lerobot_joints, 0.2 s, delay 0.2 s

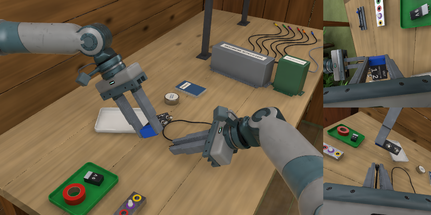R joints 78 53 -92 84 140 -55 82, 659 -205 84, 4 82 -57, 96 13 25, 13. L joints 85 15 -85 86 98 -60 65, 633 -138 132, -2 -57 -82, 3 82 -57, 49. Torso joints 654. Camera 72 -470 653, 73 38 -57, 47 -88 1
{"right_j1.pos": 78.3, "right_j2.pos": 52.8, "right_j3.pos": -92.3, "right_j4.pos": 84.1, "right_j5.pos": 139.6, "right_j6.pos": -54.6, "right_j7.pos": 81.9, "right_grip.pos": 10, "left_j1.pos": 84.6, "left_j2.pos": 15.0, "left_j3.pos": -85.3, "left_j4.pos": 85.9, "left_j5.pos": 98.5, "left_j6.pos": -60.4, "left_j7.pos": 65.0, "left_grip.pos": 38, "t1.pos": 654.2}

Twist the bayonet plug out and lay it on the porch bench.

{"right_j1.pos": 76.9, "right_j2.pos": 51.5, "right_j3.pos": -95.9, "right_j4.pos": 82.2, "right_j5.pos": 142.1, "right_j6.pos": -51.8, "right_j7.pos": 94.2, "right_grip.pos": 0, "left_j1.pos": 84.6, "left_j2.pos": 15.0, "left_j3.pos": -85.3, "left_j4.pos": 86.0, "left_j5.pos": 98.4, "left_j6.pos": -60.3, "left_j7.pos": 65.0, "left_grip.pos": 31, "t1.pos": 654.0}
